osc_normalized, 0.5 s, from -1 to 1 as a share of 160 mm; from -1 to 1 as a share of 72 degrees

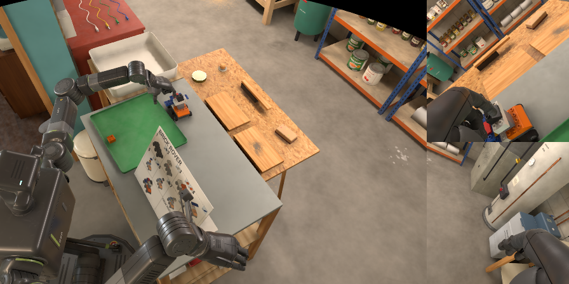R 603 -172 447, 0 0 -100, 100 0 0, 96, tips 15 -12 123, 21 106 124, 4 106 125, -13 107 122, -28 104 102. L 398 625 184, 1 0 -100, -89 -45 -1, 55, tips 15 1 125, 15 -94 125, 6 -44 73, -10 -40 63, -21 -39 58. Base. Camera 531 -422 1298, 6 58 -81, 100 -3 6

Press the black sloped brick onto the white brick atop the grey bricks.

[0.002, 0.002, -0.001, 0.000, 0.000, 0.000, -1.00, 0.000, 0.000, 0.000, 0.000, 0.000, 0.000, 0.000, 0.000, 0.000, 0.000, 0.000, 0.000, 0.000, 0.000, 0.000, -0.095, -0.100, 0.033, 0.000, 0.000, 0.000, -0.15, 0.000, 0.000, 0.000, 0.000, 0.006, 0.001, 0.000, 0.001, 0.006, 0.000, 0.001, 0.014, -0.001, 0.001, 0.007, 0.000, 0.000, 0.000]
